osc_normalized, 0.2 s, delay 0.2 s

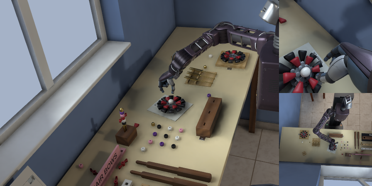R 545 -95 82, -6 0 -100, 100 -4 -6, 24, tips 13 14 105, 13 64 106, 5 37 62, -8 34 55, -18 33 50. Base. Camera -8 1183 1021, 40 -73 -55, -91 -40 -13

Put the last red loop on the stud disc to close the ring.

[0.123, 0.264, -0.023, -0.002, -0.021, -0.015, 0.41, 0.000, 0.000, 0.000, 0.000, 0.000, 0.000, 0.000, 0.000, 0.000, 0.000, 0.000, 0.000, 0.000, 0.000, 0.000, 0.000, 0.000, 0.000]
